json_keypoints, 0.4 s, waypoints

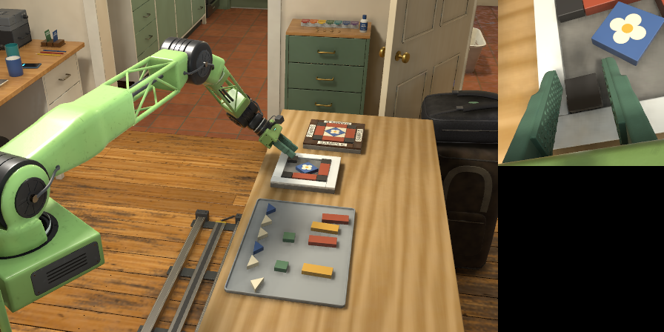R 1149 168 875, 42 -68 -60, -85 -52 0, 39. Base. Camera -309 -1047 1886, 62 61 -49, 70 -71 -1
{"arm": {"points": [1098.3, 249.0, 947.4, 1173.9, 183.0, 875.2, 1123.4, 152.0, 874.9]}, "base": [0.0, 0.0, 0.000]}

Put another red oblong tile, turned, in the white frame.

{"arm": {"points": [1004.8, 140.7, 981.9, 1084.3, 77.3, 909.9, 1027.5, 41.6, 909.9]}, "base": [0.1, 0.0, 0.000]}
